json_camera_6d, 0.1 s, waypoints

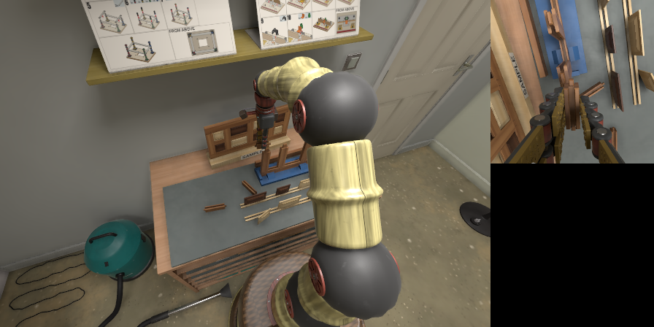R 76 -88 888, 3 60 80, 17 79 -59, 17. Camera 945, 0 -61 -79
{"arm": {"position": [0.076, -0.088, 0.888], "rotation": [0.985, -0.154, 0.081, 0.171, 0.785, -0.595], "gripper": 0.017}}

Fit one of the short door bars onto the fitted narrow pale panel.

{"arm": {"position": [0.184, -0.090, 0.838], "rotation": [0.979, -0.188, 0.084, 0.200, 0.776, -0.598], "gripper": 0.009}}
